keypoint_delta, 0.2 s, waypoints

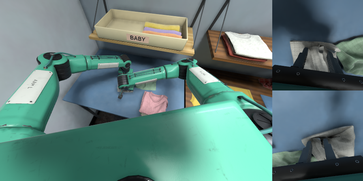R -66 656 389, 5 95 30, -98 0 18, 30. L -87 652 496, -5 100 4, 98 5 -18, 50. Base. Camera 686, 0 87 50, 100 0 0

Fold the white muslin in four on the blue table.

R496491501491500502505500500 L499493500491500502502499500 B500500500
